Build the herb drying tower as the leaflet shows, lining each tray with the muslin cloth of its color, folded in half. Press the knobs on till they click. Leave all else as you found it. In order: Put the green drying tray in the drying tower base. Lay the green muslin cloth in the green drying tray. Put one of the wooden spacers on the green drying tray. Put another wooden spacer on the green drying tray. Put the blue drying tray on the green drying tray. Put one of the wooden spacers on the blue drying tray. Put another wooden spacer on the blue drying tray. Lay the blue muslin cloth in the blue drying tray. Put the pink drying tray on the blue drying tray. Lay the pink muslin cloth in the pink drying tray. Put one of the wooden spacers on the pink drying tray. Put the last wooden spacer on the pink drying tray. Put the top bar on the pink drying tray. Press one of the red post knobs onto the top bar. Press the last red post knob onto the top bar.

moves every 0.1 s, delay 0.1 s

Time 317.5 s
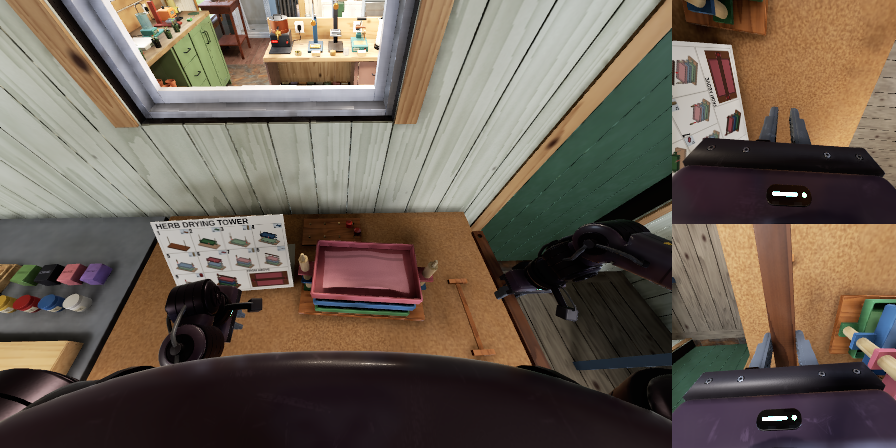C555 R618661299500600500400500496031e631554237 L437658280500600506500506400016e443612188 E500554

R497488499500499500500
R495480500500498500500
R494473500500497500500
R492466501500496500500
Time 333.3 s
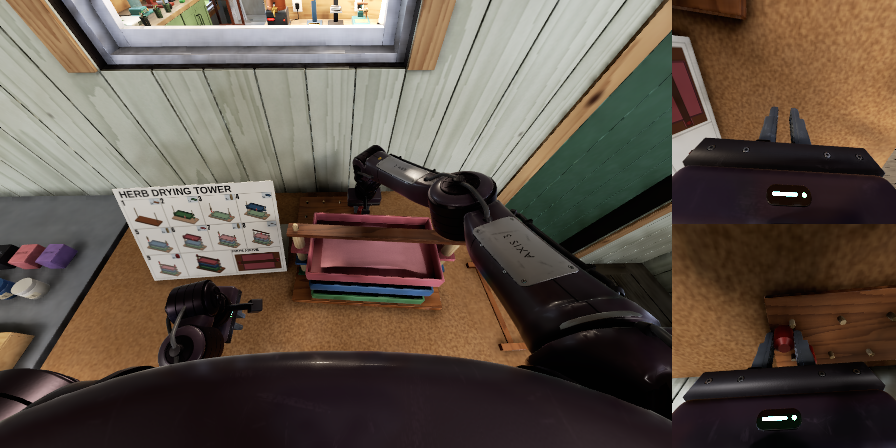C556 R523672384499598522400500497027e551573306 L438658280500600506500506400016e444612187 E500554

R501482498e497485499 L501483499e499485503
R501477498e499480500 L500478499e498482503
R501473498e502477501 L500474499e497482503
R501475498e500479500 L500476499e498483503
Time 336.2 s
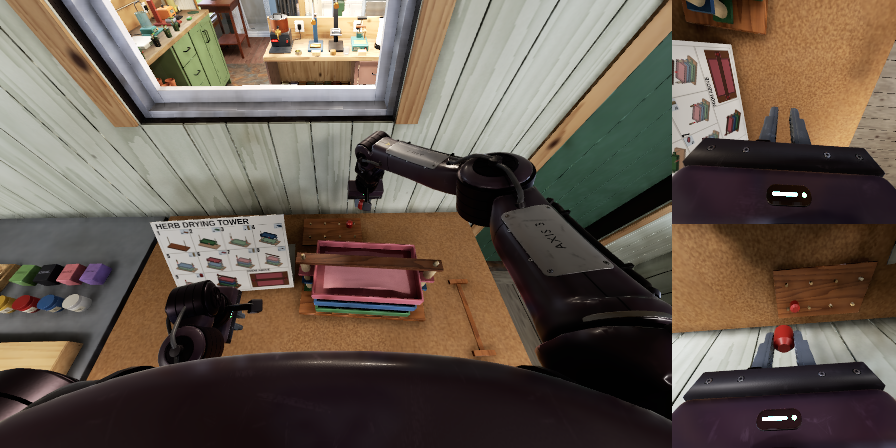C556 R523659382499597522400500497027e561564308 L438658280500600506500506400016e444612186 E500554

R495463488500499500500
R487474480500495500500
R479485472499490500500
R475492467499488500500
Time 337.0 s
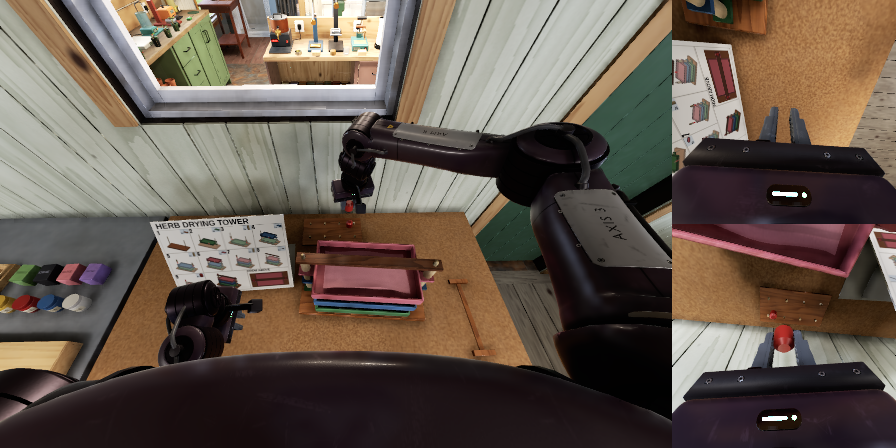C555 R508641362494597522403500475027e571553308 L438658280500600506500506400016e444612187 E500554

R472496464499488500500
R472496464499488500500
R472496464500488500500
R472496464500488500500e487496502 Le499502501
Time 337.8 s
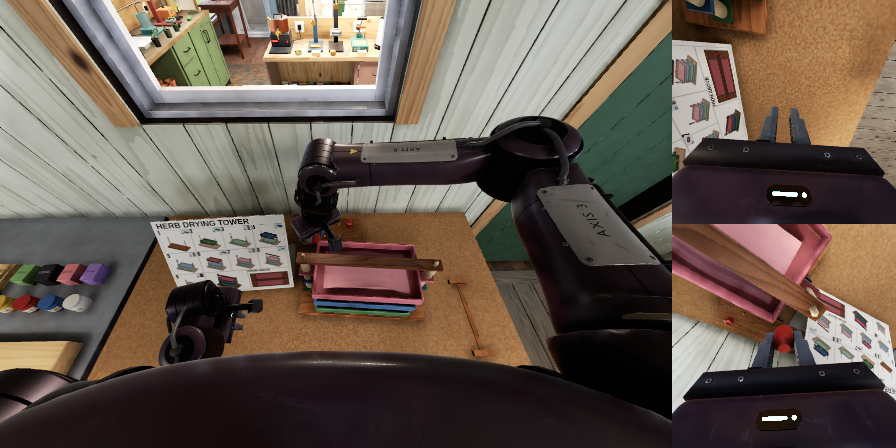C555 R483638331487598518419500441027e562552309 L438659280500600506500506400016e444612187 E500554

R486505481500493500500
R493509490
R499510496
R502506499
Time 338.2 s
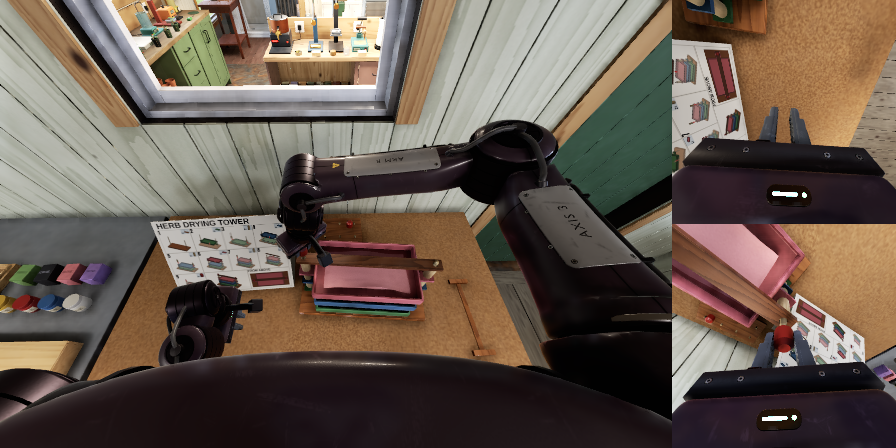C555 R476640322485597517426500433027e557554309 L438659280500600506500506400016e444612187 E500554

hold
hold
hold
hold
hold
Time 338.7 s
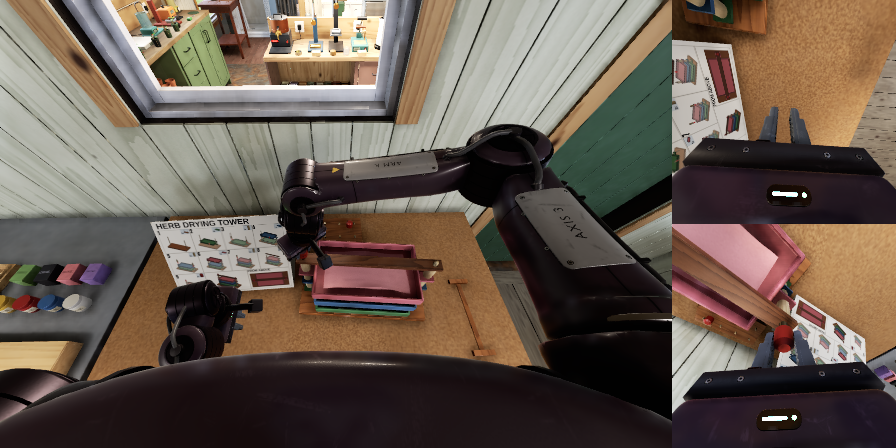C555 R476642322485597517425500433027e557555309 L438659280500600506500506400016e444612187 E500554

R501499500
R501500501
hold
hold
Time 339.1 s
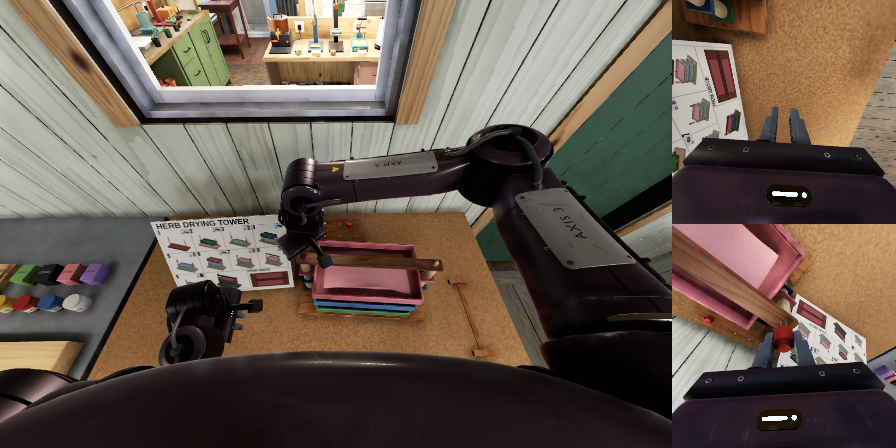C555 R476642323485597517425500433027e557555309 L438659280500600506500506400016e444612187 E500554

hold
R501500498
R501502499
R500504499
R500506499
R501507499
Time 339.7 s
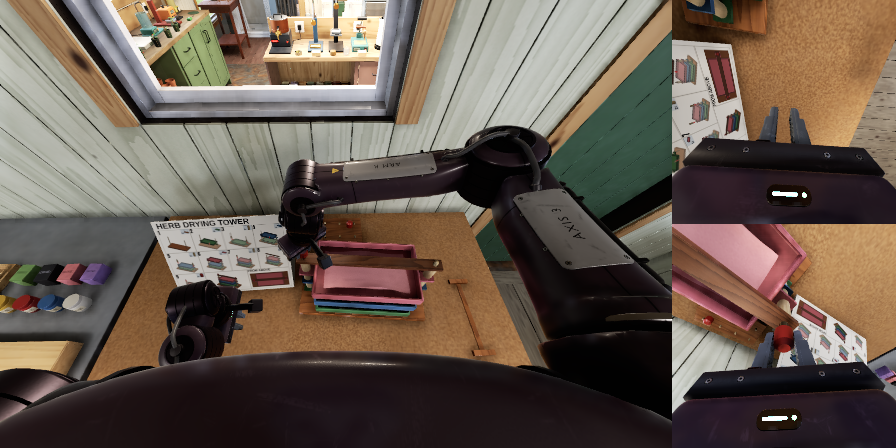C555 R476643323485597517425500433027e557556309 L438659280500600506500506400016e444612187 E500554

R501506498
R501505498e498499500
R501504498
hold
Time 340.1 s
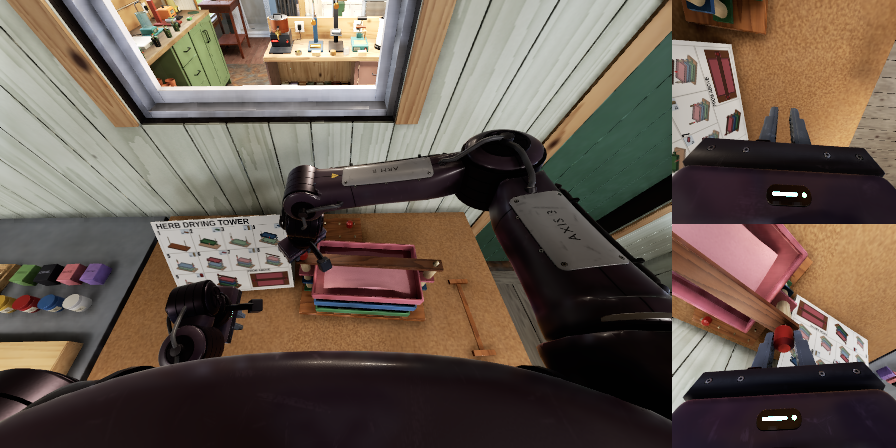C555 R476646323485597517425500433027e557556309 L438659280500600506500506400016e444612187 E500554

hold
hold
R501501498
R501502498
R502502498
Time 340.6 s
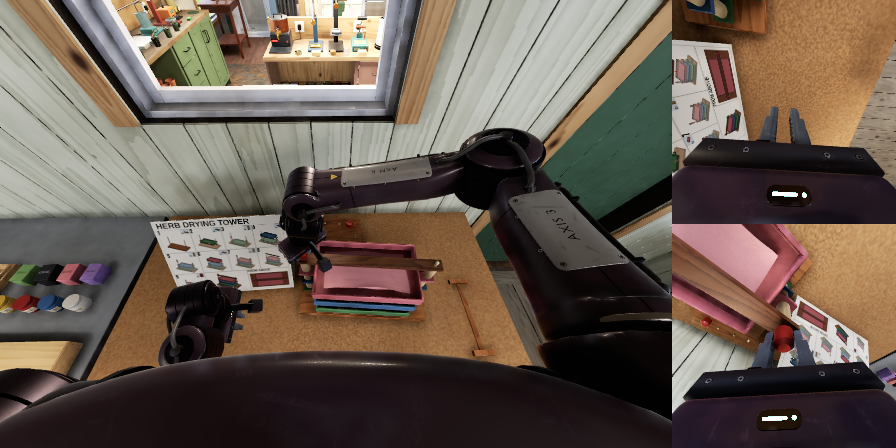C555 R476647323485597517425500433027e556556309 L438659280500600506500506400016e444612187 E500554

R502502498
R502503498
R502503497
R502503497
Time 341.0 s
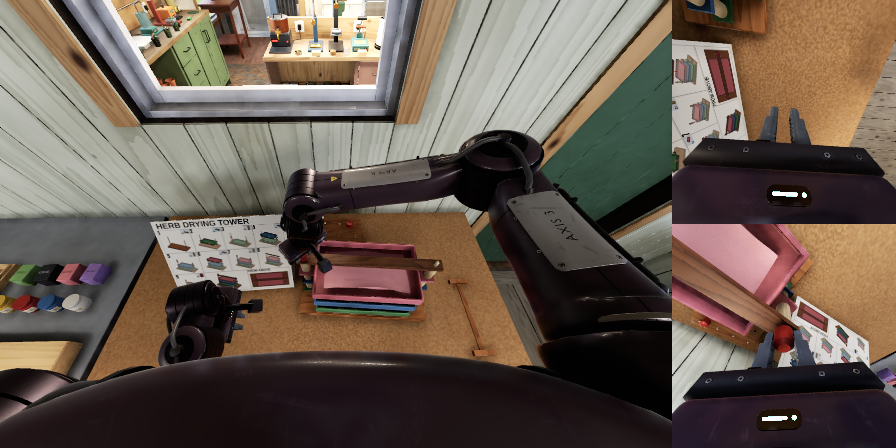C555 R476648323485597517425500433027e556557309 L438659280500600506500506400016e444612187 E500554

R502504497
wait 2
R502505497
R502506497
R502508497
R502509497
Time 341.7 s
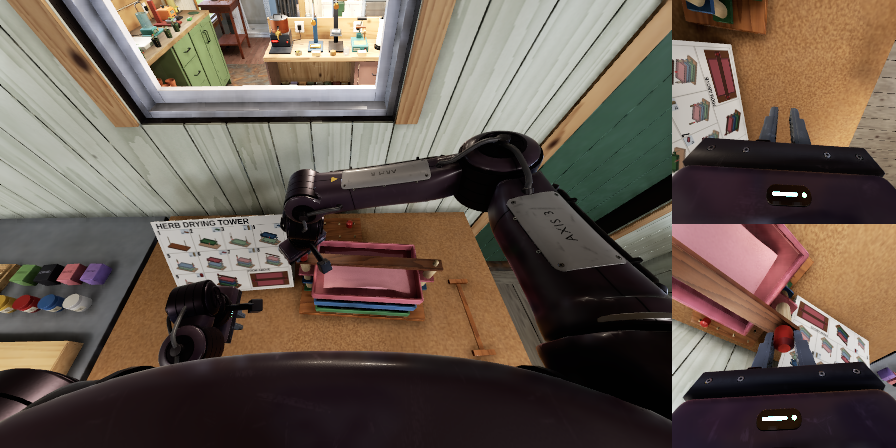C555 R476648323485597518425500433027e556557309 L438659280500600506500506400016e444612187 E500554

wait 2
R502509497
R502511497
R502512497
R502514497
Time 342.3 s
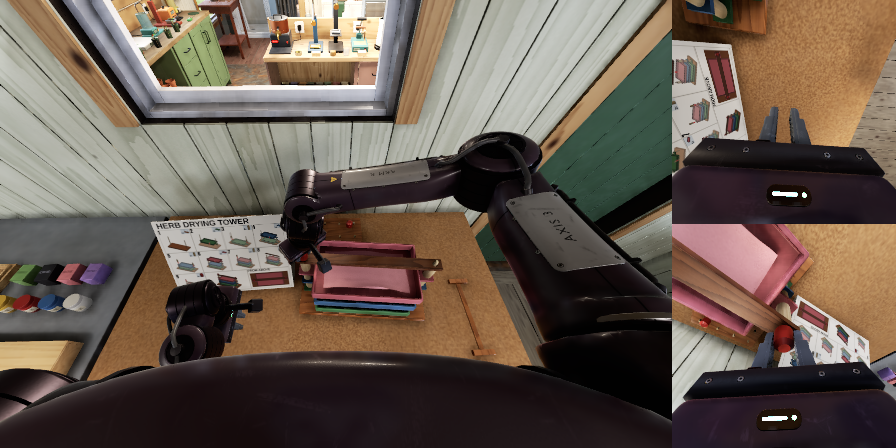C555 R475648324485597518425500434027e556558310 L438659280500600506500506400016e444612188 E500554

hold
hold
hold
R502508497
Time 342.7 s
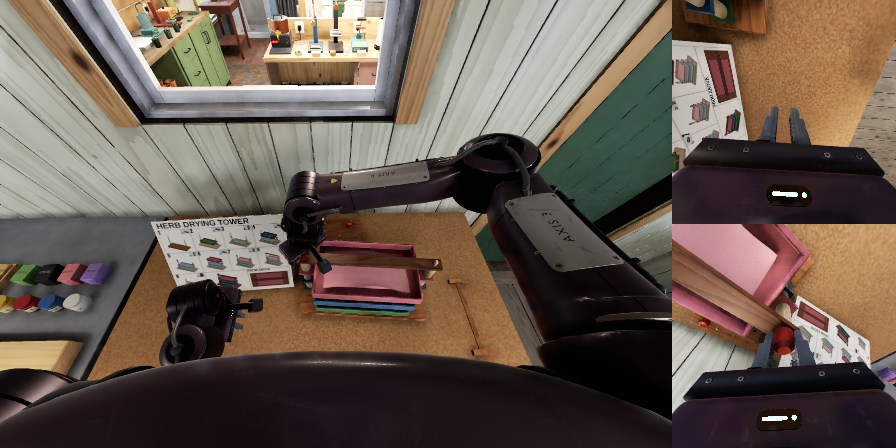C555 R475649324484597518425500434027e556558310 L438659281500600506500506400016e443612188 E500554

R502505497
R502503497
R502501497
R502500497
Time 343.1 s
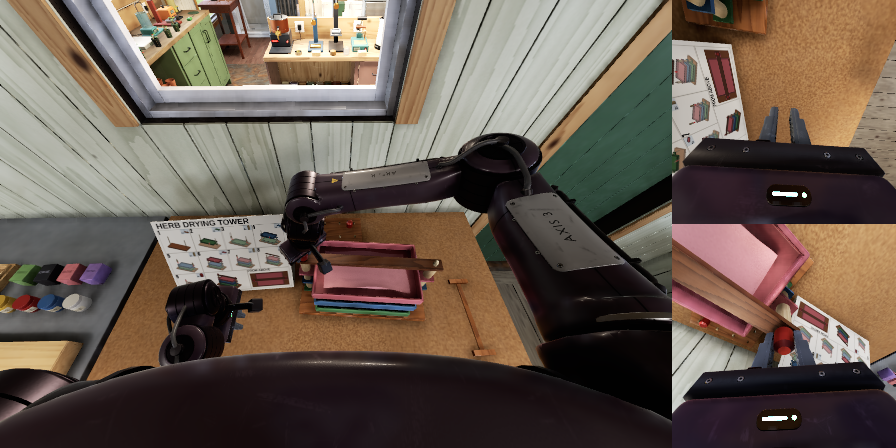C555 R476649323484597517425500433027e556558309 L438659280500600506500506400016e444612187 E500554

hold
hold
R502499497499499499508
R502498497
R502497497
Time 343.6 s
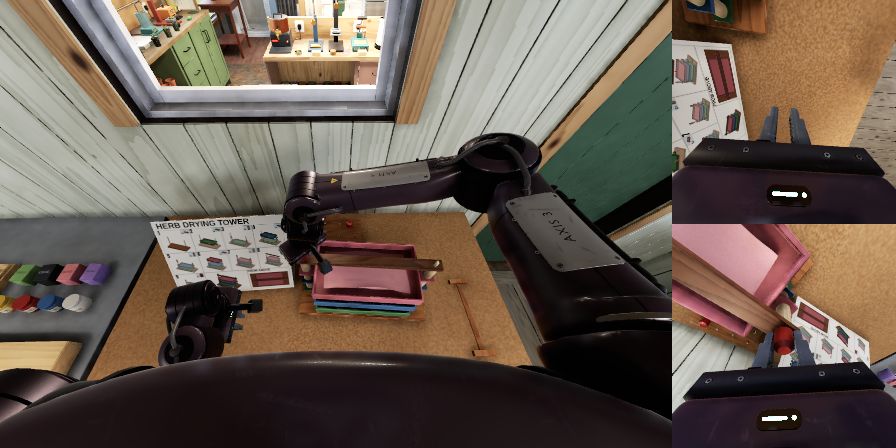C556 R476649323485597517426500433027e556558309 L438658280500600506500506400016e444612187 E500554

R502496497
R502495497
hold
R501495498
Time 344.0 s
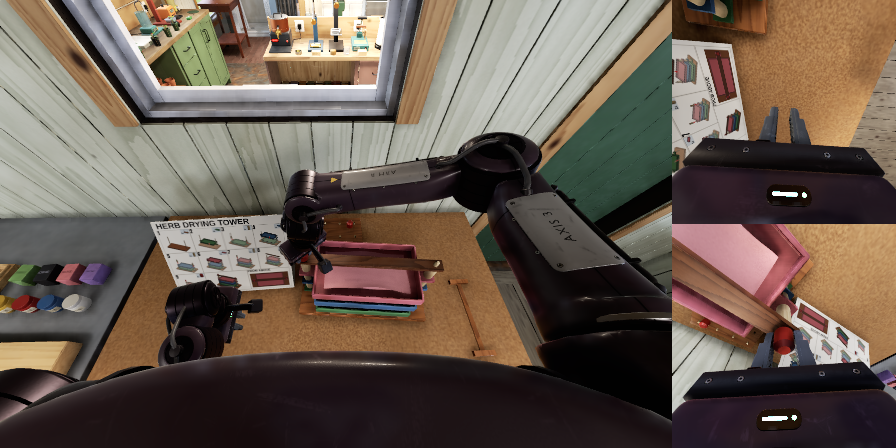C556 R476649322485598516426500433028e556558308 L438658280500600506500506400016e444612186 E500554

R501495498
hold
hold
R501498498500500500515
R501500498
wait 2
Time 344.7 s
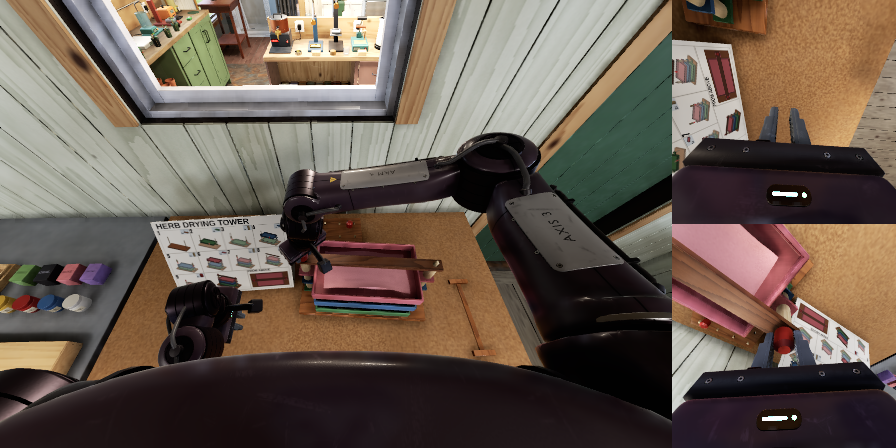C555 R476649323486598516426500433027e556558309 L438658280500600506500506400016e444612187 E500554

hold
hold
hold
hold
R501494499
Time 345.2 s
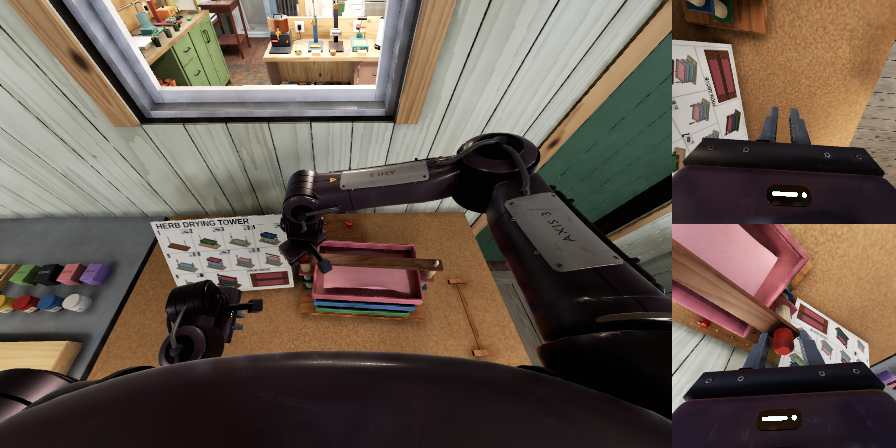C555 R476649323486598516426500433043e556558309 L438659280500600506500506400016e444612187 E500554

R501488499
R502481499
R502475500
R505476506501503501500
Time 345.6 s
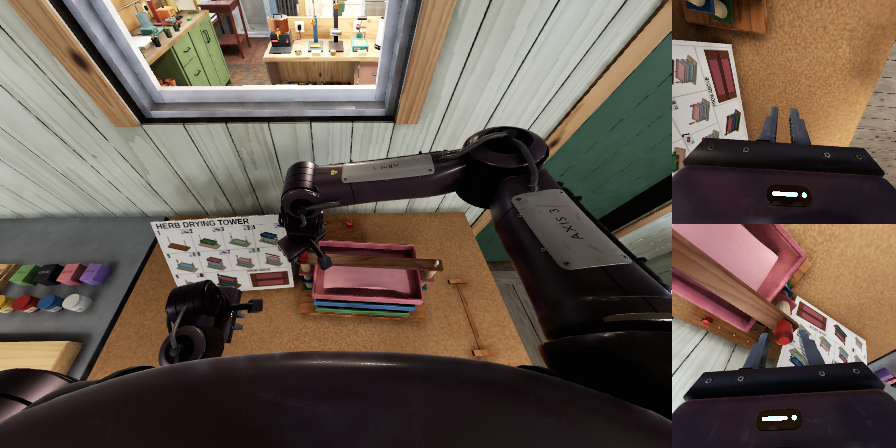C555 R476643323486598516426500433043e557556309 L438659280500600506500506400016e444612187 E500554

R510481514502506501500e509488500 Le499501501
R517492523502510501500e511494500
R522502530503512501500e513500500
R524508533504514501500e514504498
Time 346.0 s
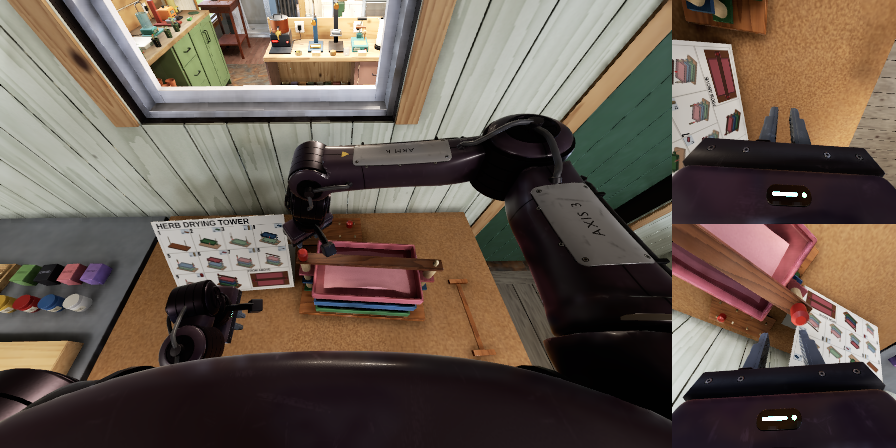C555 R481637331486597520419501442043e561551309 L438659280500600506500506400016e444612187 E500554

R523508534504514502500e513505499
R523507534504514502500
R523507533504514501500
R523507532504513501500
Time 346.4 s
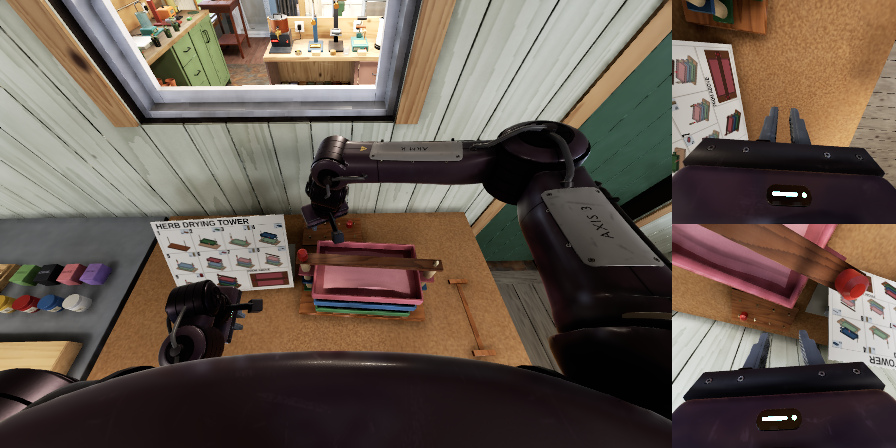C555 R491640346489595528408501461043e566553308 L438658280500600506500506400016e444612187 E500554

R524507533504513501500
R524507534504514501500
R524508533504514502500e501504499
R523507533504514502500 Le500502503
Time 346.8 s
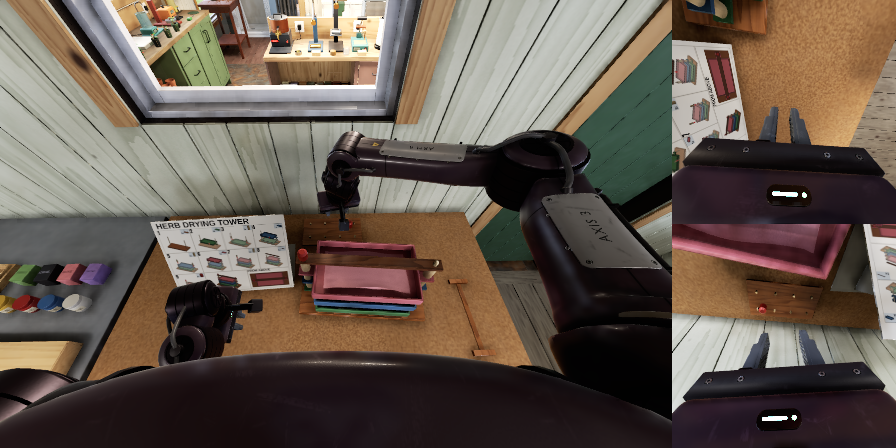C555 R501644362495593535402502481043e569556308 L438659280500600506500506400016e444612187 E500554

R523506533504513501500
R522509532504513501500
R519510532504512501500e489507501
R514517530503507501500
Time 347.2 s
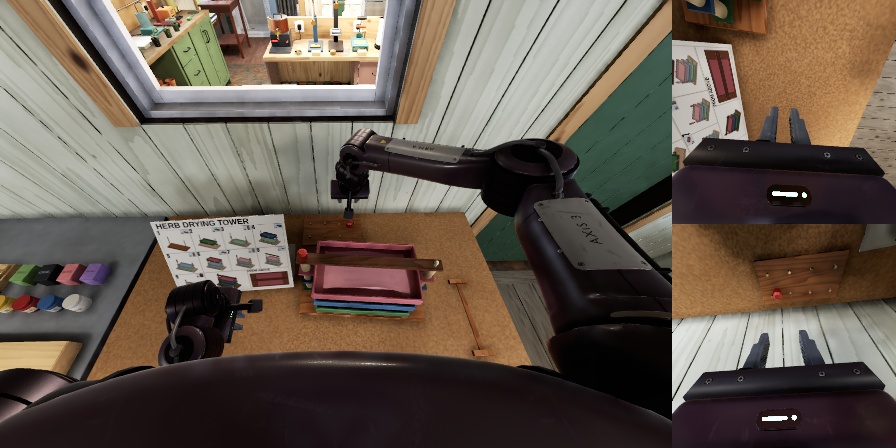C555 R511648377501591541400500502043e568559308 L438658280500600506500506400016e444612187 E500554

R508521529
R505526528
R504527526500500500500
R502526517
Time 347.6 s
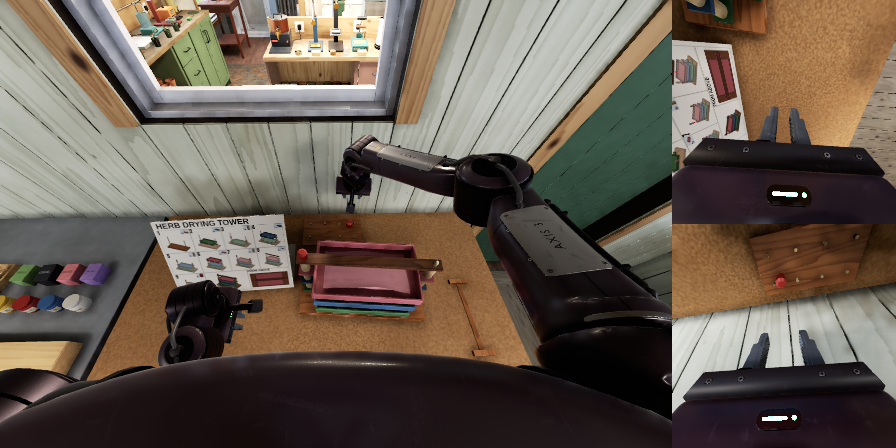C556 R515659391502591542400500506043e559565308 L438658280500600506500506400016e443612187 E500554

R501524508
R500518501
R500511498
R501505498
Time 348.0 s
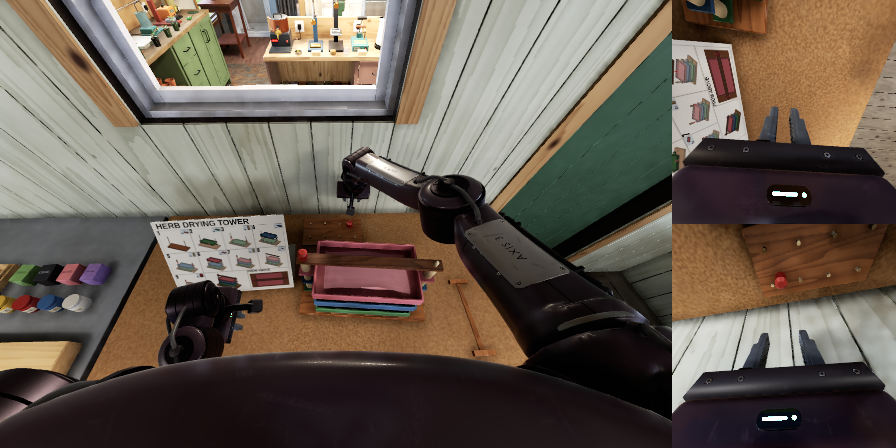C556 R515668394502591542400500506043e547574305 L438658280500600506500506400016e444612186 E500554

hold
hold
R501499497
hold
